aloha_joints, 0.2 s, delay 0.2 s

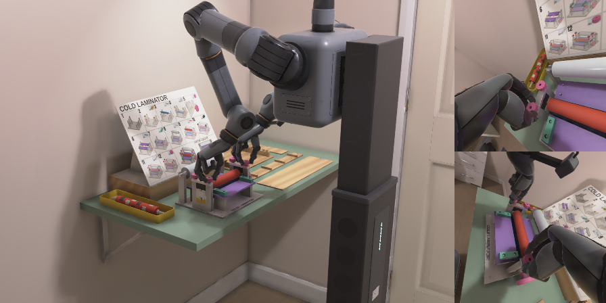R joints 76 74 -128 126 -16 -21 94, 386 -121 122, -1 1 -100, 64 76 0, 16, tips 17 30 123, 25 63 124, 6 62 124, -14 43 57. L joints 112 13 -132 108 -101 61 -14, 388 87 122, 0 0 -100, -64 -77 0, 15, tips 16 -31 122, 25 -63 124, 6 -63 123, -14 -43 56. Torso joints 760. Base. Camera -741 1518 799, 57 -77 -31, -80 -59 0
[1.957, 0.234, -2.312, 1.882, -1.757, 1.064, -0.245, 0.16, 0.016, -0.031, 0.122, 0.025, -0.063, 0.124, 0.006, -0.063, 0.123, -0.014, -0.043, 0.056, 1.319, 1.284, -2.238, 2.202, -0.288, -0.367, 1.641, 0.16, 0.017, 0.030, 0.123, 0.025, 0.063, 0.124, 0.006, 0.062, 0.124, -0.014, 0.043, 0.057, 0.760, 0.000, 0.000, 0.000]

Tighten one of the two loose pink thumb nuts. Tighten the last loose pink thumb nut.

[1.996, 0.251, -2.336, 2.042, -2.148, 0.999, -0.336, 0.00, 0.020, -0.060, 0.110, 0.024, -0.048, 0.118, 0.006, -0.051, 0.118, -0.013, -0.043, 0.056, 1.205, 1.228, -2.169, 2.315, -0.168, -0.857, 1.889, 0.01, 0.021, 0.053, 0.115, 0.024, 0.050, 0.120, 0.006, 0.052, 0.120, -0.013, 0.043, 0.056, 0.760, 0.000, 0.000, 0.001]
